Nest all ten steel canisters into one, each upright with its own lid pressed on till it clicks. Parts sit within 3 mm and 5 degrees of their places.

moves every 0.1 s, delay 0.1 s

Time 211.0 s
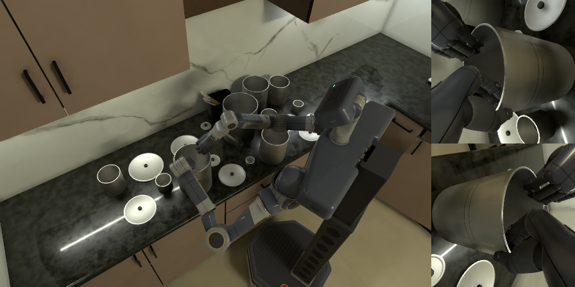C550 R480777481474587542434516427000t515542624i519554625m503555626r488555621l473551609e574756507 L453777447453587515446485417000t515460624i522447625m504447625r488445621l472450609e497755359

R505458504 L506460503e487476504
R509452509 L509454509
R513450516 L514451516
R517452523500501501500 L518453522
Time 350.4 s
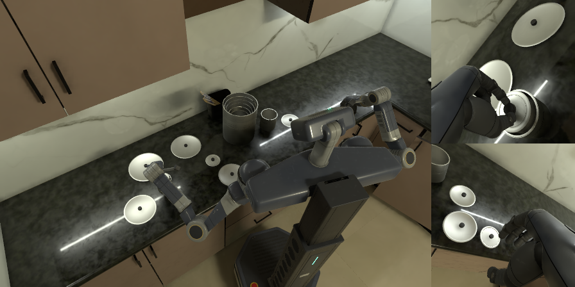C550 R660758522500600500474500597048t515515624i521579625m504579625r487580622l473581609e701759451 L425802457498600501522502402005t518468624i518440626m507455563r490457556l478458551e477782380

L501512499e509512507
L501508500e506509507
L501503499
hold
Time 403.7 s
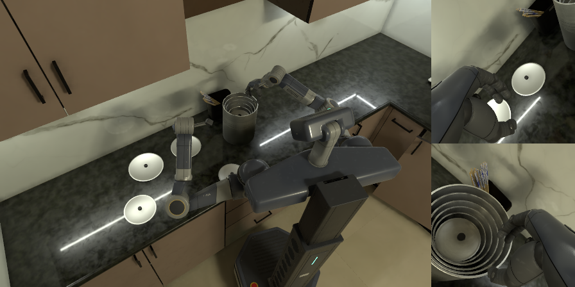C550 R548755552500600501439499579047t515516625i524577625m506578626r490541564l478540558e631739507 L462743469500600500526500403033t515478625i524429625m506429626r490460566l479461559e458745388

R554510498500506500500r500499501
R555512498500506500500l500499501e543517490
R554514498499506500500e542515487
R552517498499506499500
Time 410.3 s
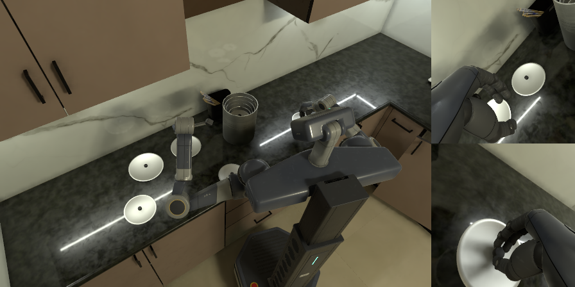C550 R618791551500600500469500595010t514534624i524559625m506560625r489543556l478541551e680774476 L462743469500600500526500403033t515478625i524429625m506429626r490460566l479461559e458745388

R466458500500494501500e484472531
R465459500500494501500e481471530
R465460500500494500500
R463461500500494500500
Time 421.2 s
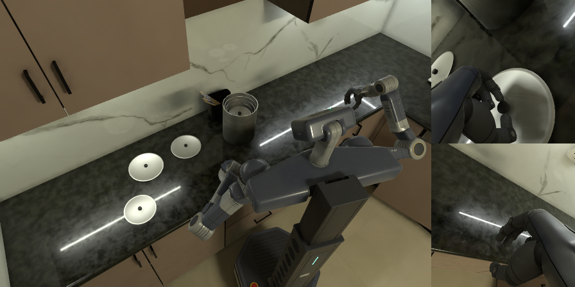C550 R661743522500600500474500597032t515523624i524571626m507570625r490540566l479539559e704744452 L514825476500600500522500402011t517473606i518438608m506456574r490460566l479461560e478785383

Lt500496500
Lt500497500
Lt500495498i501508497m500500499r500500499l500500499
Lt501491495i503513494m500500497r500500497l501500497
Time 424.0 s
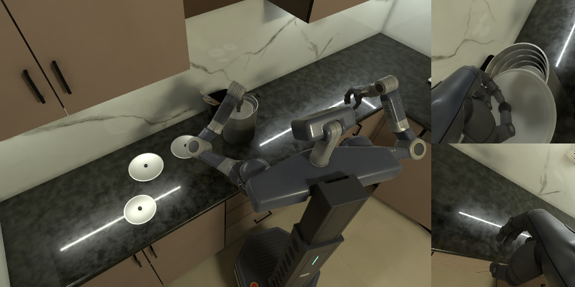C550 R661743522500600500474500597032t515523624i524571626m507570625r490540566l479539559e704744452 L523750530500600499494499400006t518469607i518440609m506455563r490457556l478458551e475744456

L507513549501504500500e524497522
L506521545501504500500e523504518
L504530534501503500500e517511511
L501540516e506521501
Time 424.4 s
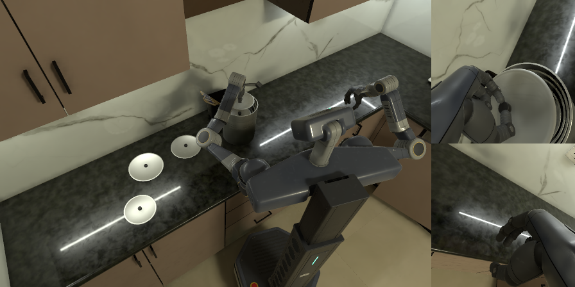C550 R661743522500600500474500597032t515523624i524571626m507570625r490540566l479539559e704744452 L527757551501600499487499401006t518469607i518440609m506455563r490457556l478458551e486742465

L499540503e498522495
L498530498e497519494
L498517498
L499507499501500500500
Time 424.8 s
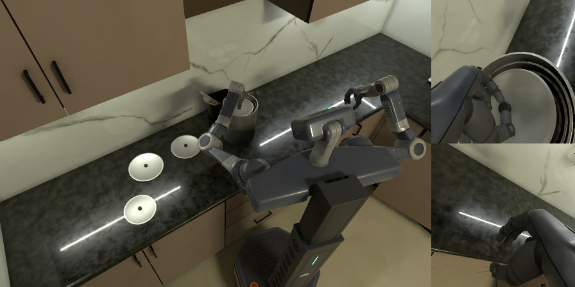C550 R661743522500600500474500597032t515523624i524571626m507570625r490540566l479539559e704744452 L527771553500600499487499401006t518469607i518440609m506455563r490457556l478458551e487750465

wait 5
L499499498
hold
L499499498
hold
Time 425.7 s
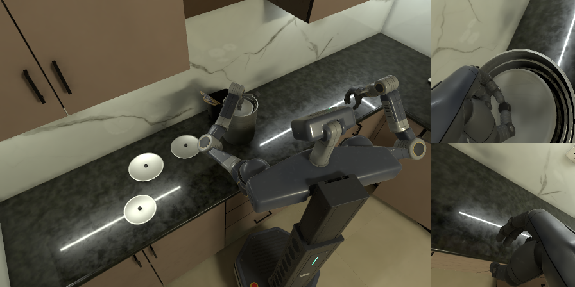C550 R661743522500600500474500597032t515523624i524571626m507570625r490540566l479539559e704744452 L526772553500600500487500401006t518469607i518440609m506455563r490457556l478458551e487751464

hold
L500505497
L502512497
L501515498
L499514498
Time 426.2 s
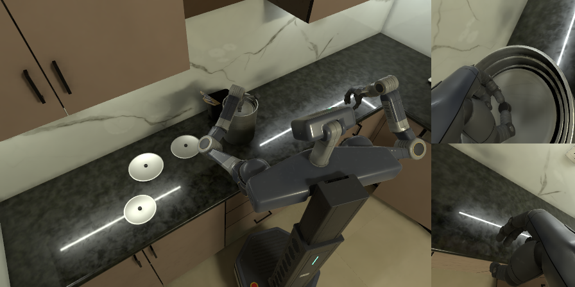C550 R661743522500600500474500597032t515523624i524571626m507570625r490540566l479539559e704744452 L527776553500600500487500401006t518469607i518440609m506455563r490457556l478458551e487753464

L498512499
L499510499
L499510498
L499513499
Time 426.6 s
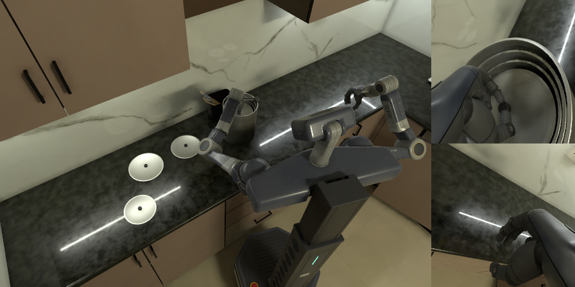C550 R661743522500600500474500597032t515523624i524571626m507570625r490540566l479539559e704744452 L527780553500600501487501401006t518468607i518439609m506455563r490457556l478458551e487756463

L499513499t501480488
L499511499
L499506499
L499500499
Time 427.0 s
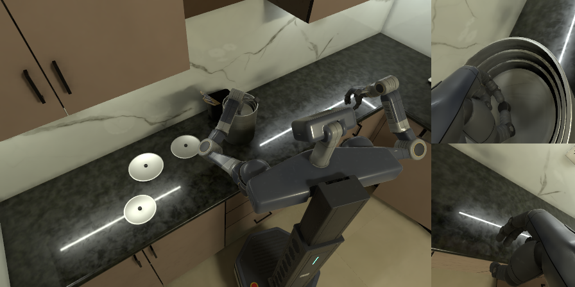C550 R661743522500600500474500597032t515523624i524571626m507570625r490540566l479539559e704744452 L527780553500600501487501401006t518468606i518439609m506455563r490457556l478458551e487757463

L499499499
R499498498
hold
hold
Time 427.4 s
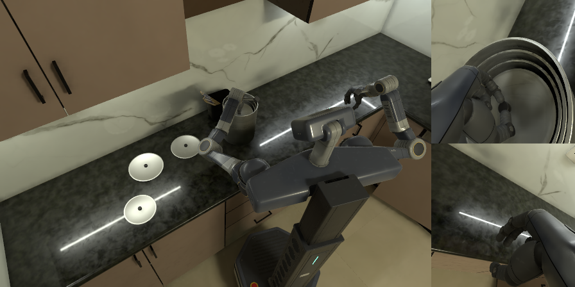C550 R661743522500600500474500597032t515523624i524571626m507570625r490540566l479539559e704744452 L527780553500600500487500401006t518468607i518439609m506455563r490457556l478458551e487756463

Lt502484492i504517490
Lt500494497i501506497
Lt500501500i500499500
Lt500503500i500498500
Lt500504501i500496500
Lt500505500i500495500
Lt499510501i499488499m500501505r500502504l501502502
Lt497510499i498486499m500502507r500501504l500501503
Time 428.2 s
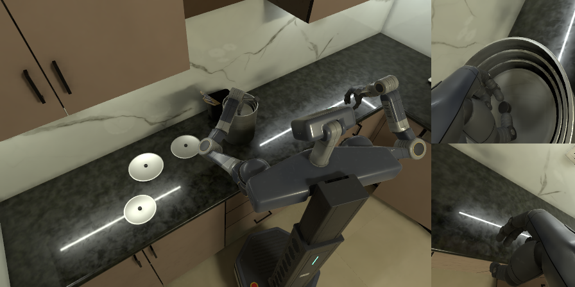C550 R661743522500600500474500597032t515523624i524571626m507570625r490540566l479539559e704744452 L527780553500600500487500401013t518473607i518435609m506455563r490457556l478458551e487756463

Lt497509500m500502508r500502507l501502506
Lt499505499m500500506l500501504
Lm500499504r500500504
Lm500499503r500500502l500500502
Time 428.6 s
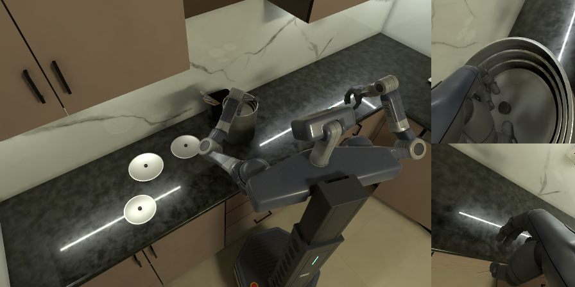C550 R661743522500600500474500597032t515523624i524571626m507570625r490540566l479539559e704744452 L527780553500600500487500401029t516483607i516422608m506457572r490459563l478461557e487756463

L499499498r500500502
hold
Lr500500502l500500501
L499499499
L499496499l501500501
L500487499e499489503
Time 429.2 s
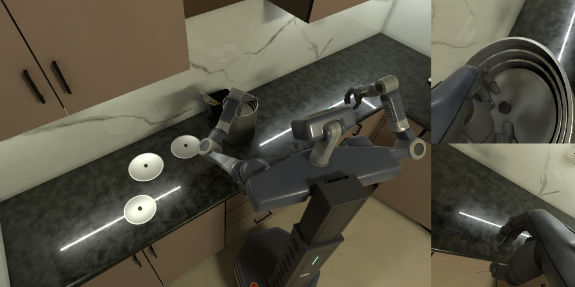C550 R661743522500600500474500597032t515523624i524571626m507570625r490540566l479539559e704744452 L527780553500600500487500401029t516484607i516422608m506456574r490459566l478461559e487756463

L500476498
L499462498
L498453497
L487462487500499500500
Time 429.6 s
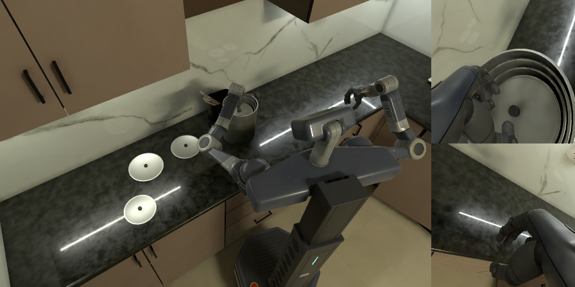C550 R661743522500600500474500597032t515523624i524571626m507570625r490540566l479539559e704744452 L527770553500600500487500401029t516484607i516422608m506456574r490459566l479461559e487750465

L474478474500498500500
L465494466500498500500e472506475
L461505462500498500500e470511469
L460509461500497500500
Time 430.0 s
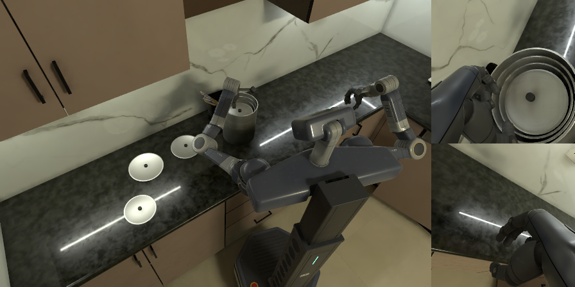C550 R661743522500600500474500597032t515523624i524571626m507570625r490540566l479539559e704744452 L517759544500600500489500401029t516484607i516422608m506456574r490459566l479461559e479747459

L461509461499497500500
L462509462499497500500
L462510462499497500500
L462510461500497500500e485516460
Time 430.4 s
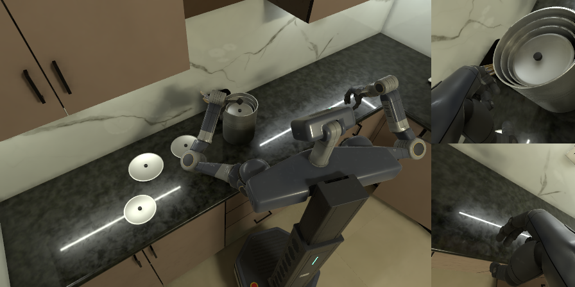C550 R661743522500600500474500597032t515523624i524571626m507570625r490540566l479539559e704744452 L500763527500600500494500400029t516484607i516422608m506456574r490459566l479461559e468755443

L461510461500498500500e488516459
L461511462499498500500e492516460
L462512462499497500500e495516460
L463513462500497500500e499516461
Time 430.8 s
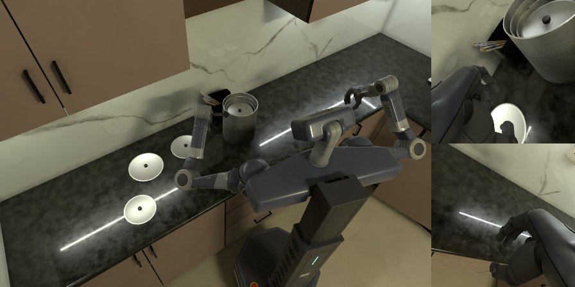C550 R661743522500600500474500597032t515523624i524571626m507570625r490540566l479539559e704744452 L483768510500600500498500400029t516484607i516422608m506456574r490459566l479461559e463763424

L463514463500498500500
L463515463499497500500
L463516463499497500500
L463517463500497500500
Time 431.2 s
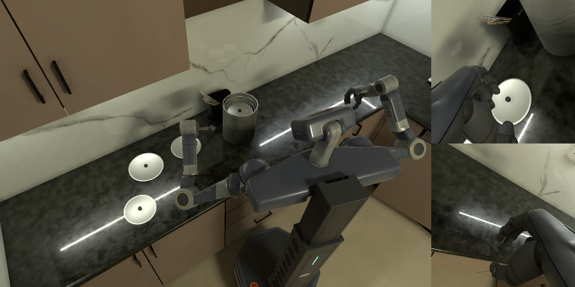C550 R661743522500600500474500597032t515523624i524571626m507570625r490540566l479539559e704744452 L466774494500600500502500400029t516484607i516422608m506456574r490459566l479461559e464771407

L463518463500497500500e510512469
L464518464499497500500e509509472
L464519464499497500500e511510476
L465521464500497500500e512510479
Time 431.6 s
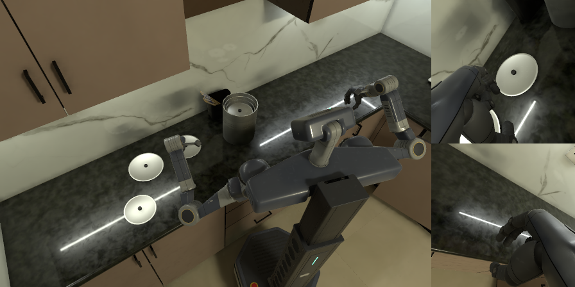C550 R661743522500600500474500597032t515523624i524571626m507570625r490540566l479539559e704744452 L450782478500600500507500400029t516484607i516422608m506456574r490459566l479461559e469777393

L465522465500497500500e512508481
L465522465500497501500e510506484
L465523465500497501500
L466524465
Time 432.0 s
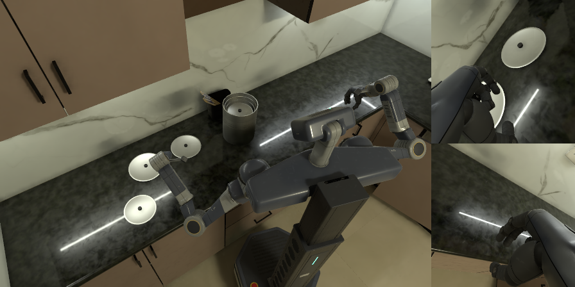C550 R661743522500600500474500597032t515523624i524571626m507570625r490540566l479539559e704744452 L434792462500600500511500401029t516484607i516422608m506456574r490459566l479461559e474781384

L466523466500498500500
L466523466500497500500
L465524465499496501500
L465524465499497501500e497493494
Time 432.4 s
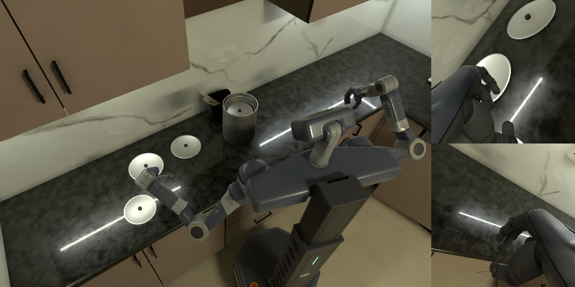C550 R661743522500600500474500597032t515523624i524571626m507570625r490540566l479539559e704744452 L418803447501600501515501401029t516484607i516422608m506456574r490459566l479461559e477782381

L466523465500497500500e494490495
L468522467500497501500
L471520471500498501500
L479514478500498501500
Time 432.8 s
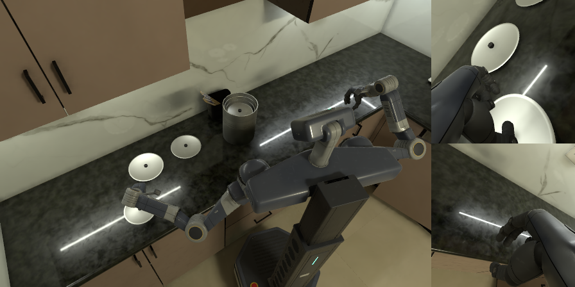C550 R661743522500600500474500597032t515523624i524571626m507570625r490540566l479539559e704744452 L403814432500600500519500402029t516484607i516422608m506456574r490459566l479461559e474779379

L487508486
L494504493
hold
hold
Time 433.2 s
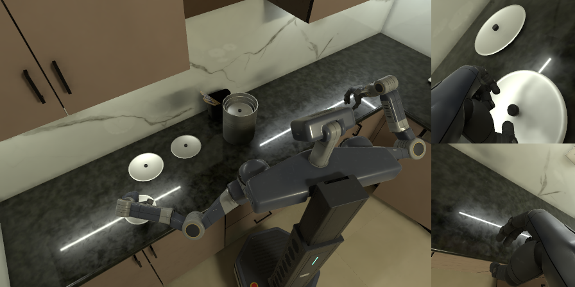C550 R660743522500600500474500597032t515523624i524571626m507570625r490540566l479539559e704744453 L396819425500600500521500402029t516484607i516422608m506456574r490459566l479461559e472776381

hold
hold
hold
L502499500
hold
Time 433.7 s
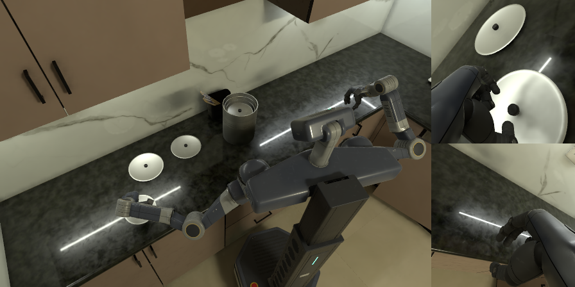C550 R661743522500600500474500597032t515523624i524571626m507570625r490540566l479539559e704744452 L396818425499600500521500402029t516484607i516422608m506456574r490459566l479461559e472776381

hold
hold
L501508499t500495500i500504500
L501516500500500499500
L501517500
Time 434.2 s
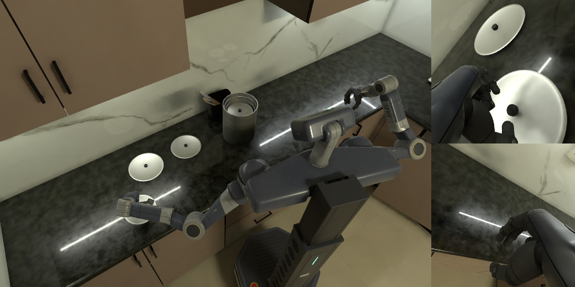C550 R661743522500600500474500597032t515523624i524571626m507570625r490540566l479539559e704744453 L397820425499600500521500402028t516483607i516422608m506456574r490459566l479461559e472777381

L500512500t501497500i501505500
L501506499i501505500
L501501499i501505500
Lt500499500i500505500
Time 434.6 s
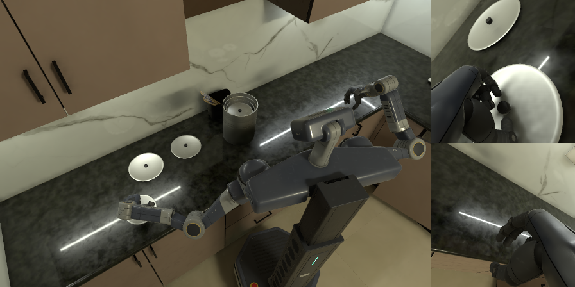C550 R660743522500600500474500597032t515523624i524571626m507570625r490540566l479539559e704744453 L397826426500600500521500402020t517478607i517429608m506456574r490459566l479461559e473778382

Lt500497500i500505500
Lt500497500i500505500
Lt501496500i501505500
Lt501496500i501505500
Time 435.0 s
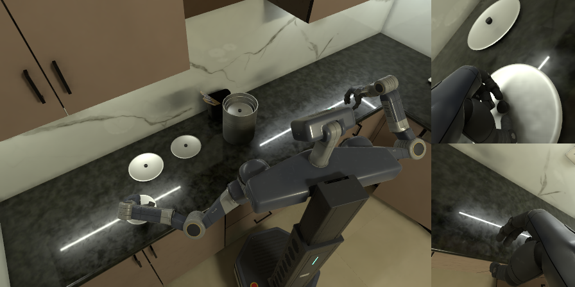C550 R661743522500600500474500597032t515523624i524571626m507570625r490540566l479539559e704744452 L397826425500600500521500402015t517475607i517434608m506456574r490459566l479461559e473778382

Li501505500
Lt500497500i500505500
Lt500497499i500500499
hold
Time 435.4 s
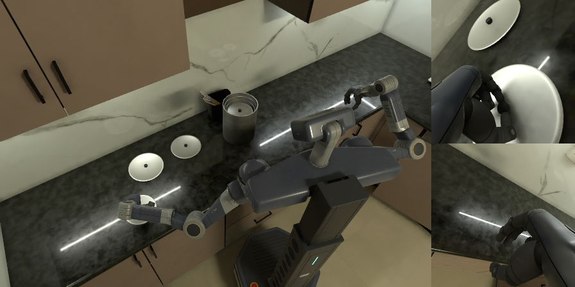C550 R661743522500600500474500597032t515523624i524571626m507570625r490540566l479539559e704744452 L397825426500600500521500402008t518471607i518440609m506456574r490459566l479461559e473778382

Lt501493497i502508496m500500499r500500498l500500499
Lt501486493i503517491m500500497r500500497l500500497
Lt502481490i504521487
Lt502481489m500500497r500500497
Lt502479488i504522486m500500497r500500497l501500498
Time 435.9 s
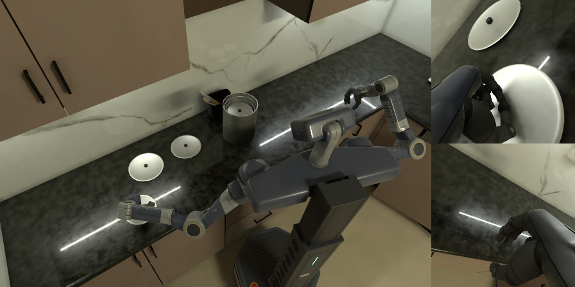C550 R661743522500600500474500597032t515523624i524571626m507570625r490540566l479539559e704744452 L397825425500600500521500402006t518469607i519440608m506456571r490459564l479460557e473778382

L500498499m500500497l501499498
L501488500m500500497r500500497l501499498
L503475502m500500497r500500497l500500498
L515467508500501501500e505500489
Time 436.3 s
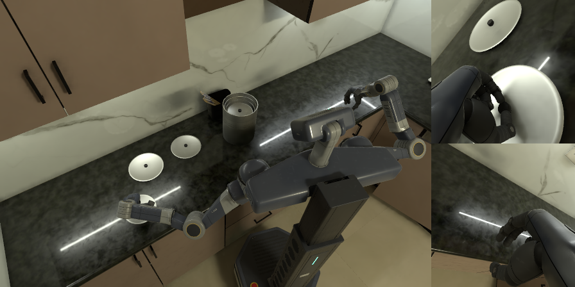C550 R660743522500600500474500597032t515523624i524571626m507570625r490540566l479539559e704744452 L397822426500600500521500402006t519469608i518440609m506456568r490459560l479460554e473778382

L529465516500502500500i505522484m500500497r500499497l500500498e510506487
L538468522500502500500e513514496
L541471525500503500500e513521509
L541473525501503499500t501479486m500499498r499499498l500499499e511520514
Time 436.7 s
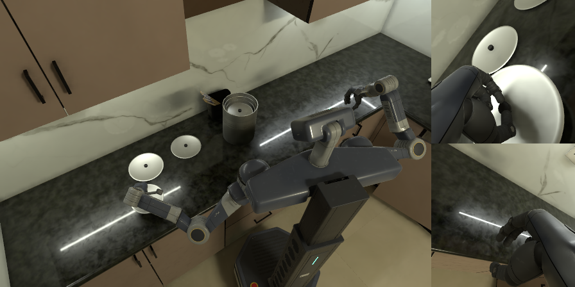C550 R661742522500600500474500597032t515523624i524571626m507570625r490540566l479539559e704744452 L410808434499600500518500402006t519469608i518440609m506456565r491459557l479460552e477781378

L541474525500503499500
L541473525500503499500
L542473524500503499500
L542473524500503499500
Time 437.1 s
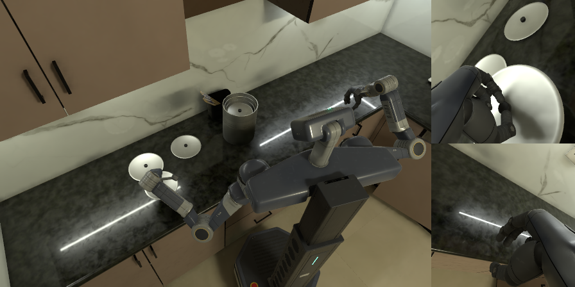C550 R661743522500600500474500597032t515523624i524571626m507570625r490540566l479539559e704744453 L428796445500600500514500401006t519469608i518440609m506455563r490458556l478459551e480787382

L541473525500503499500e495498507
L540474526501503500500e492495507
L540475527501503500500e489491507
L540475528500503499500e486489511
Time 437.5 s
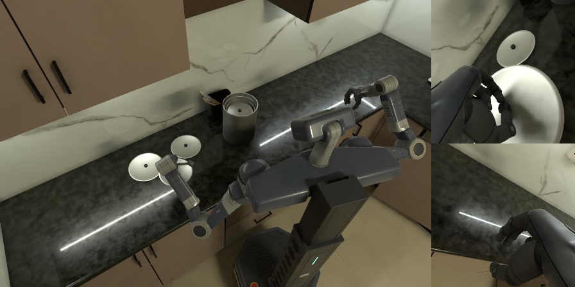C550 R661743522500600500474500597032t515523624i524571626m507570625r490540566l479539559e704744452 L446785457499600500510500400006t519469608i518440609m506455563r490458556l478459551e479787386

L540476529500503499500e484488518
L540478530500503499500e484487523
L539479532500503500500e483485526
L538480534501503500500e481478525
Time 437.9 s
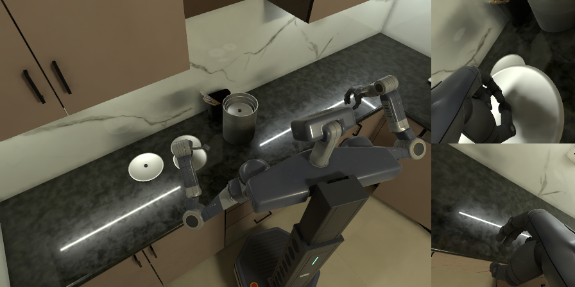C550 R661743522500600500474500597032t515523624i524571626m507570625r490540566l479539559e704744452 L464775470500600499505499400006t519469608i518440609m506455563r490458556l478459551e472781393

L537481534501503499500e480473524
L536482535500503499500e484474532
L536484537500503500500e489477540
L535485539501502500500e494480544
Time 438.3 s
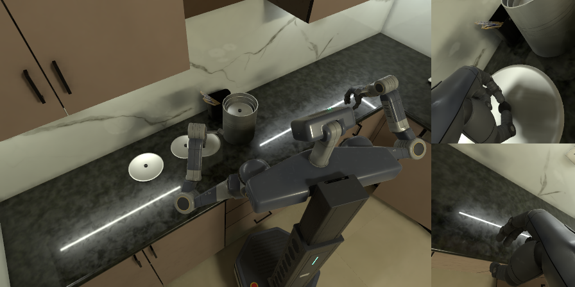C550 R661743522500600500474500597032t515523624i524571626m507570625r490540566l479539559e704744452 L480767487500600499501499400006t519469608i518440609m506455563r490458556l478459551e464770405

L534487540501502500500e498480545
L533488540501503500500e502479544
L532489541501503500500t500479486r500499500l500499500e506480544
L531491542501503500500e510481543
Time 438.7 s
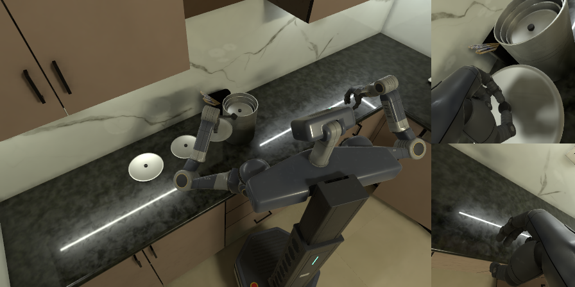C550 R661743522500600500474500597032t515523624i524571626m507570625r490540566l479539559e704744452 L495761505500600500497500400006t519469608i518440609m506455563r490458556l478459551e463761425

L530492543500503500500
L530492544
L530493544501502500500
L529493544501503500500
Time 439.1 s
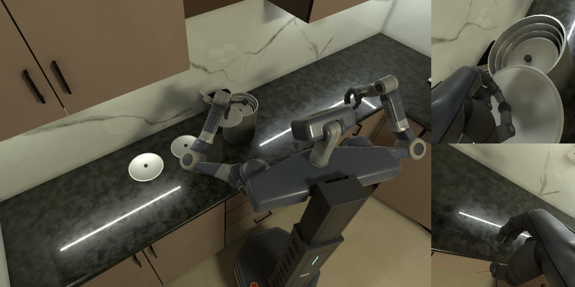C550 R661743522500600500474500597032t515523624i524571626m507570625r490540566l479539559e704744452 L509758525500600499493499400006t518469608i518440610m506455563r490457556l478458551e469752445

L529493544501503500500
L529494544501503500500
L527497542501503500500
L520512531501502500500
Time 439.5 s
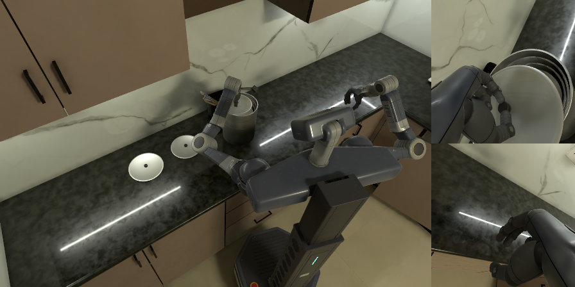C550 R661743522500600500474500597032t515523624i524571626m507570625r490540566l479539559e704744452 L522756545500600499488499401006t518469608i518440610m506455563r490457556l478458551e481745461

L512527519
L504529508
L500520501
L498510499
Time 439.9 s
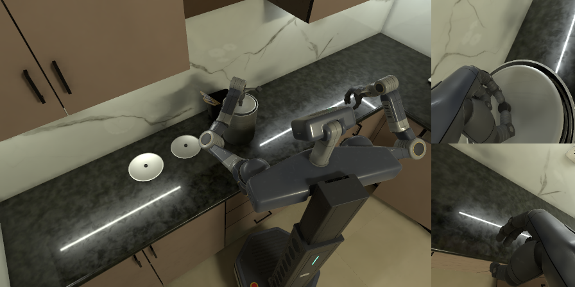C550 R661743522500600500474500597032t515523624i524571626m507570625r490540566l479539559e704744452 L528766553500600499487499401006t518469608i518440610m506455563r490457556l478458551e489747467

hold
hold
hold
hold
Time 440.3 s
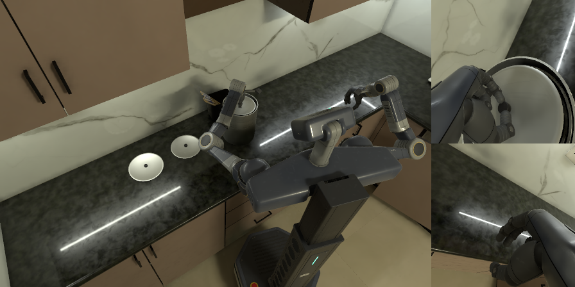C550 R661743522500600500474500597032t515523624i524571626m507570625r490540566l479539559e704744452 L527768554500600500487500401006t518469608i518440610m506455563r490457556l478458551e488749466

L499499498
L499503497
L498510497
L498514497
L499515498
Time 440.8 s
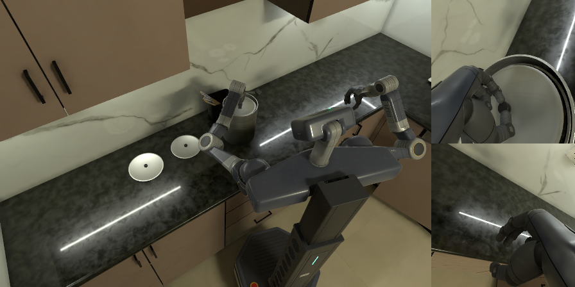C550 R661743522500600500474500597032t515523624i524571626m507570625r490540566l479539559e704744452 L527770553500600500487500401006t518469608i518440610m506455563r490457556l478458551e488751465

L499513499
L499511499
L499509498
L499512498
